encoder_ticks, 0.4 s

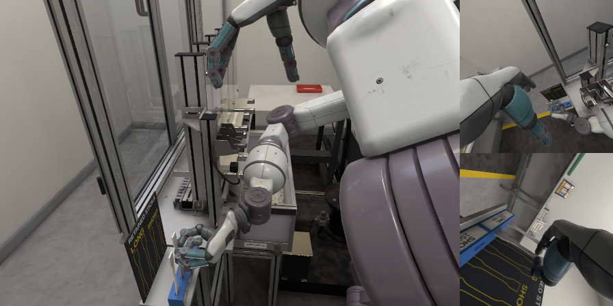R joints 94 0 -101 97 -27 -40 4, 610 449 418, 91 41 -5, -41 91 -7, 0, tips 24 44 134, 27 71 136, 9 55 81. L joints 169 74 -87 133 98 -115 82, 438 335 852, 0 0 -100, -88 -47 0, 119, tips 21 14 152, 30 -130 154, 6 -130 154. Torso joints 427. Base. Camera 252 825 984, 39 -77 -50, -90 -43 -3
3117,2050,895,3154,1738,1592,2097,0,24,44,134,27,71,136,9,55,81,3970,2888,1060,3564,3166,739,2977,119,21,14,152,30,-130,154,6,-130,154,427,0,0,2048

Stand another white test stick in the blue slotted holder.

3096,2051,895,3140,1713,1603,2102,0,24,47,133,27,69,133,9,56,81,3970,2888,1060,3564,3166,739,2977,119,21,14,152,30,-130,154,6,-130,154,427,0,0,2048
